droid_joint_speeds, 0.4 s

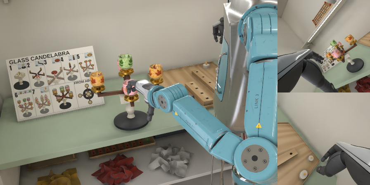R joints -29 32 79 90 46 -73 -8, 97 -747 192, 1 1 -100, 58 -81 0, 10, tips 15 29 125, 15 64 125, 6 44 74. L joints 4 46 -24 134 45 -35 -2, 389 107 254, 38 -42 -83, -55 61 -56, 96, tips 15 12 123, 21 -106 124, 4 -106 125. Torso joints 419. Base. Camera 195 1049 763, 18 -88 -44, -98 -17 -8

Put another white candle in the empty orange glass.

[-0.02, -0.01, 0.02, 0.01, -0.01, 0.02, -0.02, 0.90, 0.000, 0.000, 0.000, 0.000, 0.000, 0.000, 0.000, 0.000, 0.000, 0.00, 0.00, 0.00, 0.00, 0.00, 0.00, 0.00, 0.00, 0.000, 0.000, 0.000, 0.000, 0.000, 0.000, 0.000, 0.000, 0.000, 0.000, 0.000, 0.000, 0.000]
